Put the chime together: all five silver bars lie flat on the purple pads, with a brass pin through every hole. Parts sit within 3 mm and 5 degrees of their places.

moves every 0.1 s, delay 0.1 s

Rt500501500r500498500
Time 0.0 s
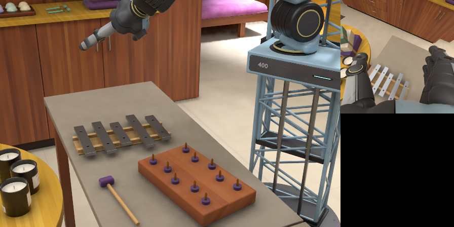C524 R454586579446559561570491571152t500408676i530590678m500590678r470590678e553472603

Rt500493496
Rt500509503r500482506
Rt500521507r500482505
Rt500522508r500482505
Rt500518505r500481503
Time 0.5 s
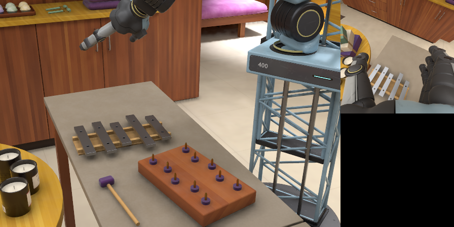C524 R454586579446559561570491571152t500414678i530590678m500590678r470577682e553472603

Rt500512503r500481503
Rt500509502r500481502
Rt500508501r500481501
Rt500506500r500481500
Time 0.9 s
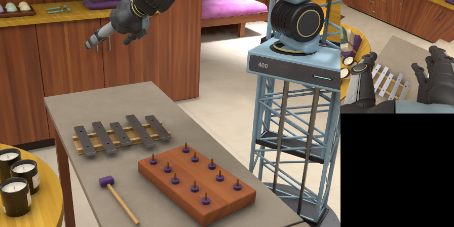C524 R454586579446559561570491571135t500432683i530590678m500590678r470554686e553472603

Rt500506500r500482499
Rt500506500r500482498
Rt500507499r500483497
Rt500507499r500487497
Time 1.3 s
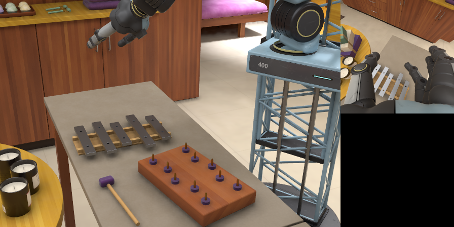C524 R454586579446559561570491571128t500439684i530590678m500590678r470532685e553472603

R504503502498501500500t500507499r500491497
R509509505496503500500t500508499r500494497
R516515508493505500500t500509498r500495497
R521521511489507500500t500509498r500495497
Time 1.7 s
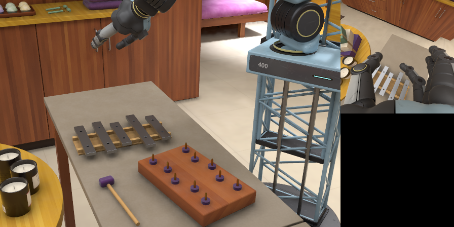C524 R456588580447560560571493570119t500447683i530590678m500590678r470518682e553472604

R524524513487509501500t500509497
R526525515485511502500t500509497
R525524514485511503500t500509496r500499499
R523522513485511504500t500509496
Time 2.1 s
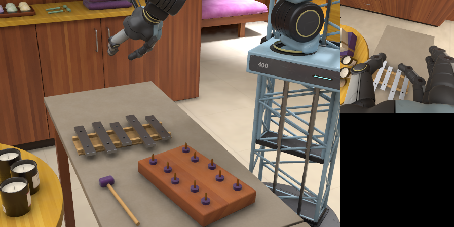C524 R466598585453570554580507560108t500459680i530590678m500590678r470513679e558469607

R521520512485512504500t500506497
R519518511485512504500
R516516510485511504500
R515515509486511505500
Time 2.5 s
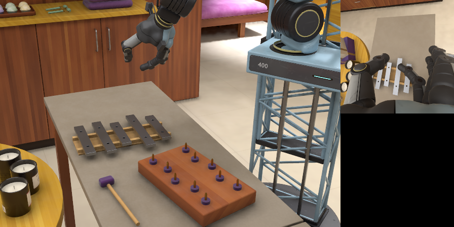C524 R475607590457577546588524542100t500467676i530590678m500590678r470513678e563467611

R513515508486512505500
R511513507486512505500
R510512506485511505500
R509511504485511505500
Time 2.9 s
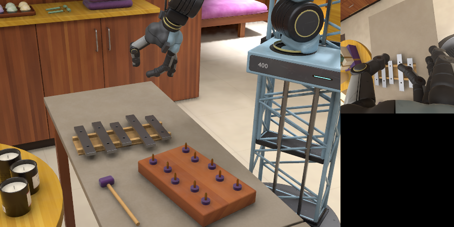C524 R481613593457583537590538519099t500467676i530590678m500590678r470513678e567465613

R508511503485511504500
R507510502485511504500
R506509501485511504500
R506509500485511503500
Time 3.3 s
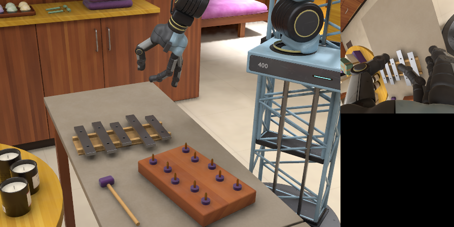C524 R484618594456586525588547494099t500467676i530590678m500590678r470513678e570464615

R505509498485511502500
R505508497484511501500
R505507496484511501500
R505507496484510500500
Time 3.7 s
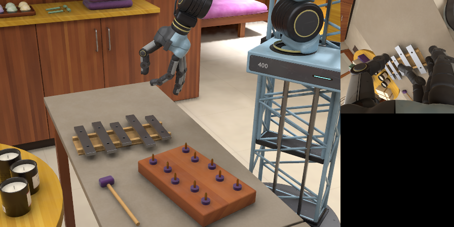C524 R486622593456589513583546468099t500467676i530590678m500590678r470513678e572463616

R505508495484510499500
R505507493484511498500
R506507492485511497500
R506506491485510496500
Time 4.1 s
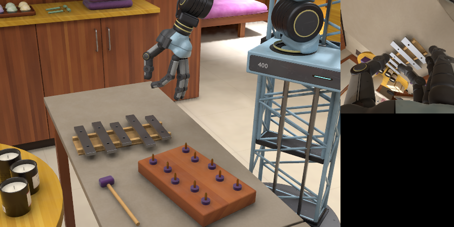C524 R489625590457590499576535445099t500467676i530590678m500590678r470513678e572463617

R506506492485510495500
R505506492485510494500
R505506492486509493500e494502498
R505505492487509492500e495502493
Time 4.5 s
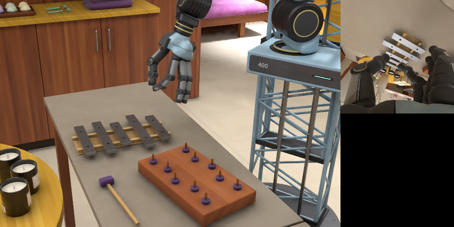C524 R491628586462591485567516428099t500467676i530590678m500590678r470513678e571463619

R508506491486510491500e494502493
R507506492487510490500
R505505493488510489500
R505505493488510488500
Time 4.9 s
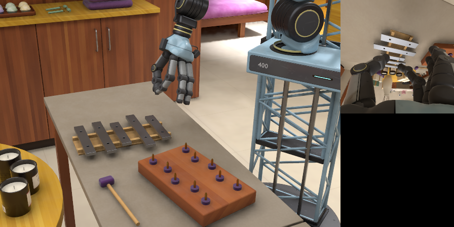C524 R494630582470591472557494418099t500467676i530590678m500590678r470513678e568464617

R506505493489510488500
R505504494490510487500
R504504495490510487500
R504504495491510486500
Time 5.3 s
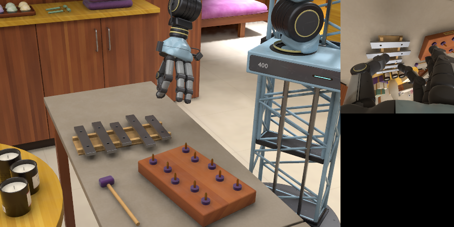C524 R497632579482590461541471413099t500467676i530590678m500590678r470513678e562466616

R504505496492510486500
R502504496492509485500
R501504497493509485500
R500504498494509485500
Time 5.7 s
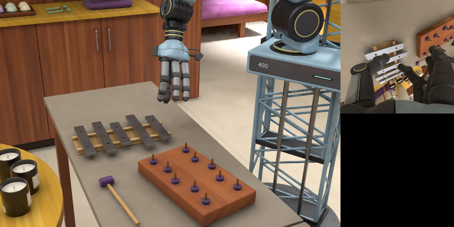C524 R498634577494587452519454414099t500467676i530590678m500590678r470513678e555469615

R500505498494509484500
R499505499494509484500
R497505499495509484500
R496505499495509484500e475514502
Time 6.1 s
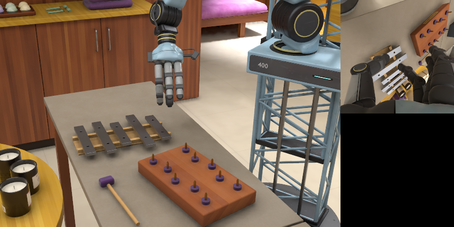C524 R499635576507583444495444417099t500467676i530590678m500590678r470513678e546474614

R495506499496509483500e474516502
R492506500496509483500
R492506500496509484500
R491507500496509484500
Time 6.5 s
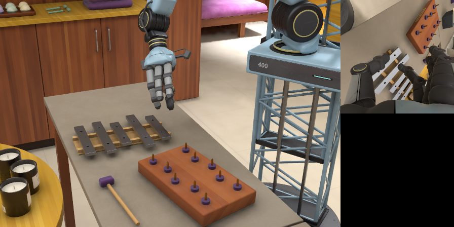C524 R496638576518576438470444423099t500467676i530590678m500590678r470513678e535481614

R490507500496509484500
R490506500497507486500
R492505500498505490500
R494504500498504493500
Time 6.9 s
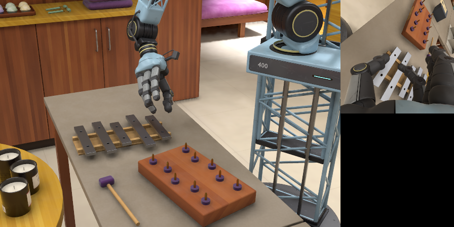C524 R493640575527567431448450431099t500467676i530590678m500590678r470513678e525489614

R496503499498503495500
hold
hold
R500500500500500500500
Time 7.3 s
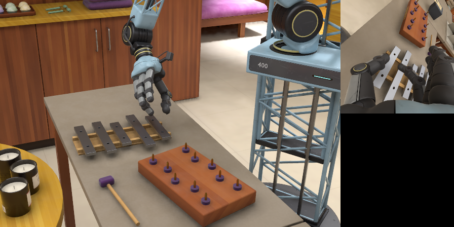C524 R491642575529564428442453434099t500467676i530590678m500590678r470513678e521493615

hold
R500500500
hold
hold
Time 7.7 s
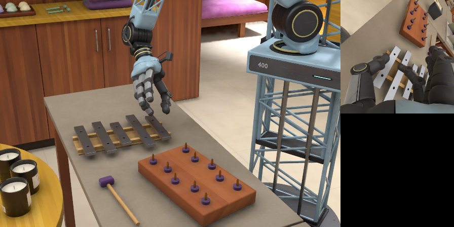C524 R491642575529564428441453434099t500467676i530590678m500590678r470513678e521493615

R499510497
R498521495500501500500
R498525496
R500521499
